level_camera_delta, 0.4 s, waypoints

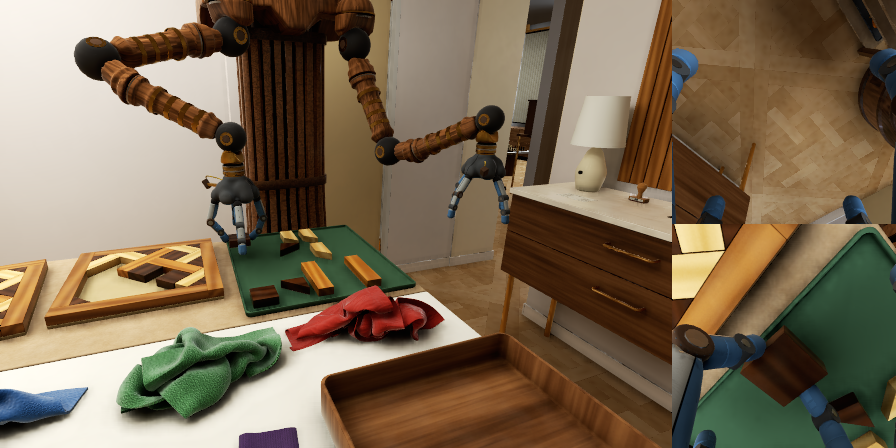R -281 394 1051, 0 100 0, 95 0 31, 54, tips 0 -37 179, 124 0 173, 0 37 178, -124 0 173. L 464 349 1193, 0 100 0, -90 0 -43, 195, tips 0 110 179, 110 0 179, 0 -110 179, -110 0 179. Base. Camera 466, 0 32 95, 100 -1 0

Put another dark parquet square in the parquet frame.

R419493473500521500485t500512495i491500504m500484493r508500504 L499500500 B500500500
